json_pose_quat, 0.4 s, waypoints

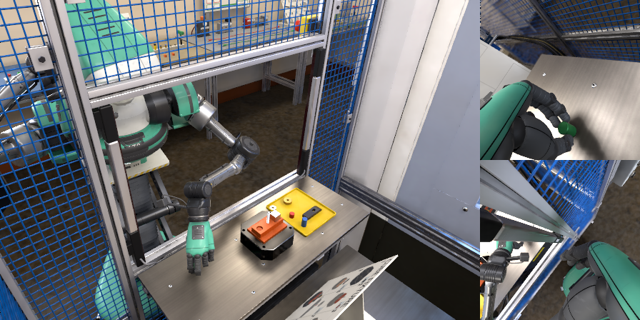R 281 -107 378, 18 79 -58, 35 -60 -72, 96, tips 15 -12 123, 21 106 124, 4 106 125, -13 107 122, -28 104 102. L 520 7 25, 1 -1 -100, -87 50 -2, 16, tips 15 -31 125, 24 -62 126, 6 -62 126, -10 -40 66, -21 -39 59. Base. Camera 1100 -258 821, -67 48 -56, 57 82 2
{"right": {"position": [0.281, -0.107, 0.378], "rotation": [0.429, -0.880, -0.120, -0.164], "gripper": 0.096, "thumb": [0.015, -0.012, 0.123], "index": [0.021, 0.106, 0.124], "middle": [0.004, 0.106, 0.125], "ring": [-0.013, 0.107, 0.122], "little": [-0.028, 0.104, 0.102]}, "left": {"position": [0.520, 0.007, 0.025], "rotation": [0.001, -0.501, 0.865, -0.009], "gripper": 0.016, "thumb": [0.015, -0.031, 0.125], "index": [0.024, -0.062, 0.126], "middle": [0.006, -0.062, 0.126], "ring": [-0.010, -0.040, 0.066], "little": [-0.021, -0.039, 0.059]}, "base": [0.000, 0.000, 0.000]}

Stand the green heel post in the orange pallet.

{"right": {"position": [0.281, -0.106, 0.378]}, "left": {"gripper": 0.010, "thumb": [0.015, -0.032, 0.125], "index": [0.024, -0.059, 0.126], "middle": [0.006, -0.053, 0.125], "little": [-0.021, -0.039, 0.060]}}
